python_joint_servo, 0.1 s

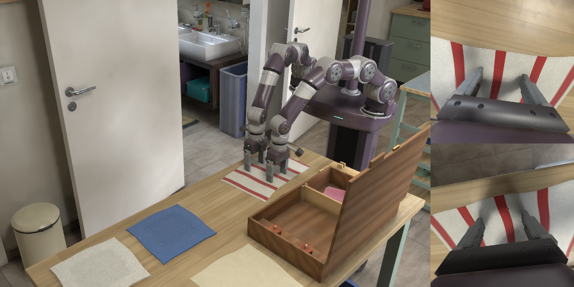R joints -13 51 15 77 0 36 -78, 524 -80 15, 1 1 -100, -100 -1 -1, 80. L joints -19 51 20 70 0 39 -71, 521 35 14, 0 0 -100, 100 1 0, 80. Torso joints 763. Base. Camera 1729 918 953, -61 -63 -47, -72 70 0
right.servo_j([-0.230, 0.898, 0.259, 1.352, 0.006, 0.622, -1.359])
right.gripper.move(0.080)
left.servo_j([-0.325, 0.885, 0.354, 1.218, -0.004, 0.680, -1.231])
left.gripper.move(0.080)
torso.move(0.763)
base.move(0.000, 0.000, 0.000)

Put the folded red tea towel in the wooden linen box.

right.servo_j([-0.229, 0.905, 0.260, 1.347, 0.006, 0.619, -1.360])
left.servo_j([-0.324, 0.890, 0.356, 1.215, -0.004, 0.673, -1.232])
